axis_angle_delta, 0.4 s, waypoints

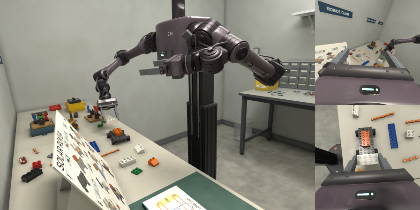R 425 -171 893, 7 61 -79, 99 -11 0, 62. L 415 275 1189, 55 -83 -7, -81 -56 16, 110. Base. Camera 782 874 1233, -52 -81 -25, -83 55 -6

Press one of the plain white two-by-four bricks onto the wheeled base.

right position: -0.3 0.4 -0.7; rotation: -0.09 0.22 0.97 0.4; gripper: 5.3
left position: 0.0 0.0 0.0; rotation: 0.13 -0.98 -0.15 0.1
base: 0.0 0.0 0.0
